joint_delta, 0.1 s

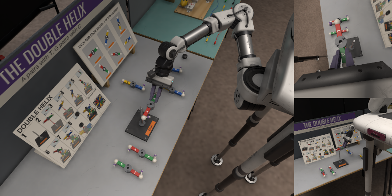R joints 68 109 -85 129 -52 54 -38, 605 114 997, 0 55 -83, 100 1 0, 15. Torso joints 624. Base. Camera 386 610 1803, 26 -50 -83, -89 -45 0

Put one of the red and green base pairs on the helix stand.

R490497494486499503495485 B500500500
